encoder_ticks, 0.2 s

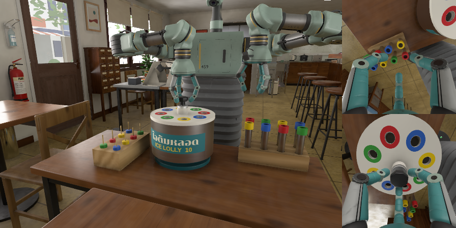R joints 92 27 -83 111 -126 119 73, 441 -82 967, 0 0 -100, -87 49 0, 47, tips 0 -32 146, 27 16 146, -27 16 146. L joints 101 44 -85 123 -117 118 -48, 399 181 1009, 0 0 -100, 2 -100 0, 56, tips 0 36 146, 31 -18 147, -31 -18 146. Torso joints 333. Base. Camera 1276 108 1129, -93 -26 -25, -27 96 -1
3093,2353,1102,3309,614,3400,2882,47,0,-32,146,27,16,146,-27,16,146,3197,2546,1075,3450,722,3387,1502,56,0,36,146,31,-18,147,-31,-18,146,333,0,0,2048

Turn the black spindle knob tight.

3137,2355,1044,3308,675,3331,2493,47,0,-32,146,26,15,146,-26,15,146,3196,2546,1075,3451,722,3387,1502,56,0,36,146,31,-18,147,-31,-18,146,333,0,0,2048
